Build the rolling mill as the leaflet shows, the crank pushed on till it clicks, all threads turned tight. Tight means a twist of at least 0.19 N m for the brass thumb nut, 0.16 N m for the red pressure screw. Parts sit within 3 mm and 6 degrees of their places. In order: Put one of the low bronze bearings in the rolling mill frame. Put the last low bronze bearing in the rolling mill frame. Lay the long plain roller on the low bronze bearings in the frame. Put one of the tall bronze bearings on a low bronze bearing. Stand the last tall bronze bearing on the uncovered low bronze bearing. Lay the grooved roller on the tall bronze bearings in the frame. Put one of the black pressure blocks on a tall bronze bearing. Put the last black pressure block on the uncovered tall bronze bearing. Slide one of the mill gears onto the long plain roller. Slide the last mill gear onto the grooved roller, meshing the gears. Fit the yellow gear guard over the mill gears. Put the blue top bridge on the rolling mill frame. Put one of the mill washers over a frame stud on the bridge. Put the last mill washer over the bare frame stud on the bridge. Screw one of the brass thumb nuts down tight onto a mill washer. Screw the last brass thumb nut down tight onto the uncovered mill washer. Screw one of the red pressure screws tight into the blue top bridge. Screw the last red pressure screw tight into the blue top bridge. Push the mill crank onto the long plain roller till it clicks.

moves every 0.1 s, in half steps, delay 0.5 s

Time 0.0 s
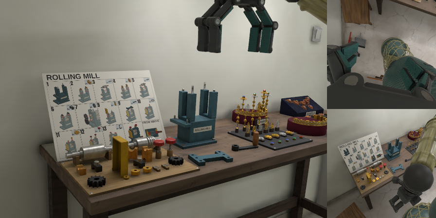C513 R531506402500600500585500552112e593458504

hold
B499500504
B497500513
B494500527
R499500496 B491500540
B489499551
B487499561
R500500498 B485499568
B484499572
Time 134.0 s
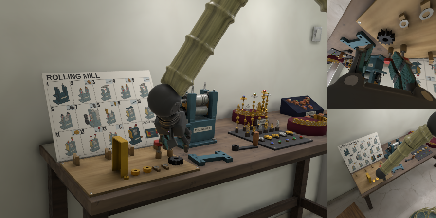C513 R513582502521571568404500529053e569442468

R502536500
R500532500
R500522500
R502514500
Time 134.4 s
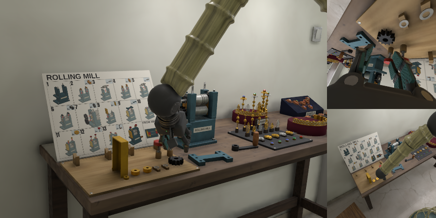C513 R513583502521571568404500529053e569442468

R502506500
R500502500
hold
hold
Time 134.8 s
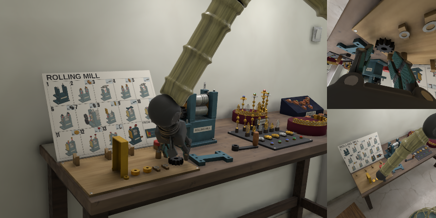C513 R513590502521571568404500529053e565447468

hold
R500498500500500500460
R500500500500500500460
R500500500500500500460
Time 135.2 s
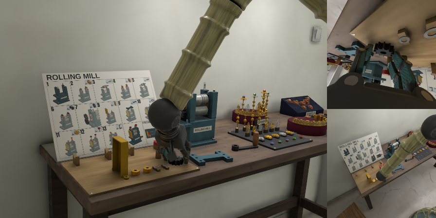C513 R513592502521571568404500529053e564448468

R500500500500500500490
R500500500500500500490
R500500500500500500490
hold
hold
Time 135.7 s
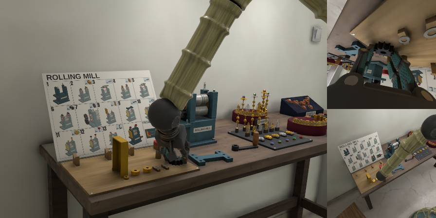C513 R513592502521571568404500529046e564448469

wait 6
R500486500
R500468500
R500438500
R502416500500498498500
R499408506494490491500
R497418517489480480500
R493444532480468467500
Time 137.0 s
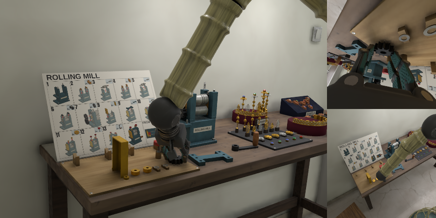C513 R513590502521571568404500529046e564447469

R491468542475456457500
R490482548472448450500
R488488551471444444500
R488490551469442444500
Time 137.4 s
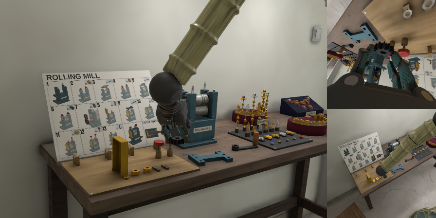C513 R513571504521572566403509521046e577436473

R488490551469440444500
R490488550468440442500
R490488552468440440500
R488488553466440441500
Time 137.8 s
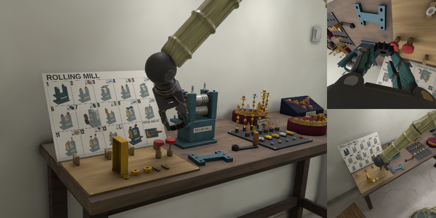C513 R511566512524577560409539487046e583437487

R488488555466440441500e498550553
R488488553466438441500e493550544
R488488555466438441500
R488488553468440442500
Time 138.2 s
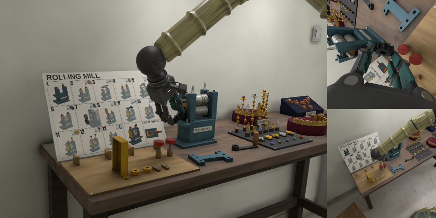C513 R509564524533578553448562441046e586445504

R497492545474450452500
R506498538480462465500
R515502530489478480500
R520506521496490490500
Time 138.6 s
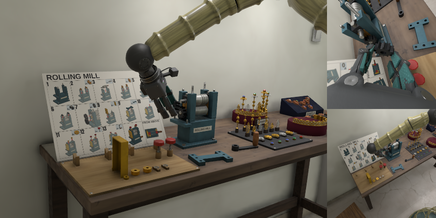C513 R506561536543575550509552415046e585456514

R516506512499496496500
R509502505
hold
hold
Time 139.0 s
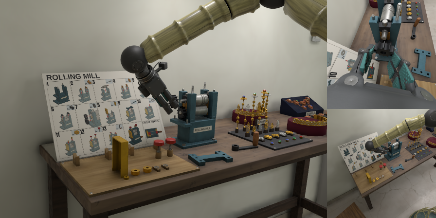C513 R506560545549569553550527418046e583462518

hold
hold
hold
hold
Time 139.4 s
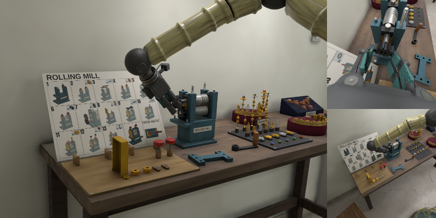C513 R509562548550568553553524419046e585462520

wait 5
R502498498
hold
R502498500502498500500
R504498501
R507498503502498500500
R509498505502498500500
R509498505
R509498505
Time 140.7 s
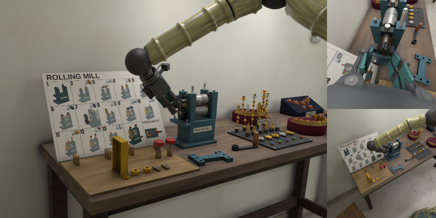C513 R509561548550568553553525419046e585462520

R509498505
R509500505
R511498506
R511498506
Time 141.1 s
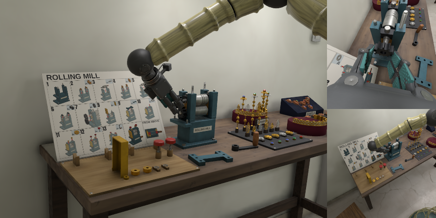C513 R510561549549568555555526420046e586461520

R509498505
R509498503
R507498503
R504498501
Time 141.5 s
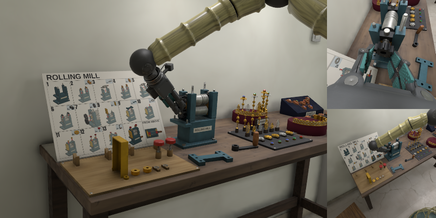C513 R512561550549568555554526420046e588461521

hold
hold
R500498500500500500510
R500498500500500500507
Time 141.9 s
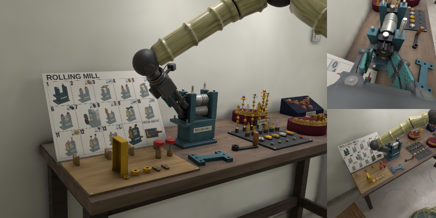C513 R514561551549568555555526420046e590460523

hold
hold
hold
hold
R493494493
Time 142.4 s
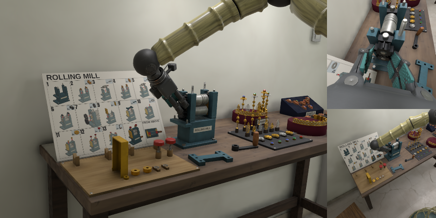C513 R515561552549568555554526420050e590460523

R484486486
R479474485
R482466487
R490466489
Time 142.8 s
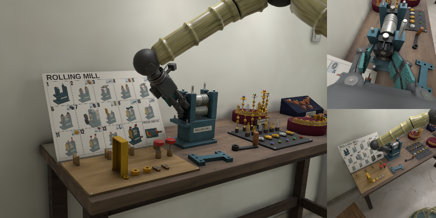C513 R515561552549568555554526420053e590460523

R494472489498500502531
R488484478495498505500
R479496459489498508500
R468504436484498513500
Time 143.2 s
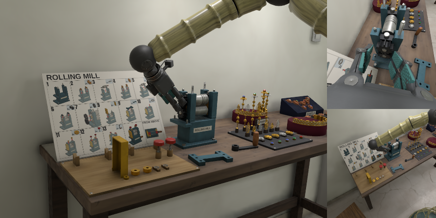C513 R511557549549568555555526420053e589460521

R458508418479498518500
R455510408475498520500
R452510404475498520500
R450510405473498523500
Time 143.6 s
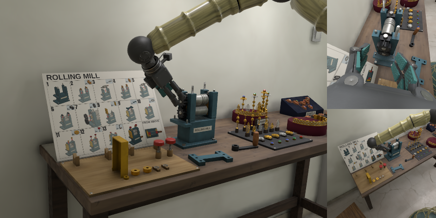C513 R509553546547570554555525420080e589457520

R450510403473498523500
R452510402473498523500
R452510402473498521500
R452510402473498521500
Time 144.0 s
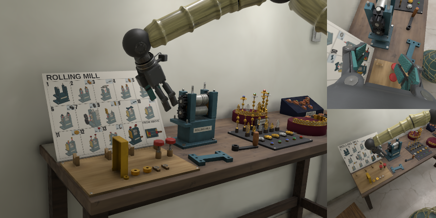C513 R500554528536583542553519417084e589458519

R452510404473498523500
R455510408475498522500
R458510416477498520500
R465516435482498515500
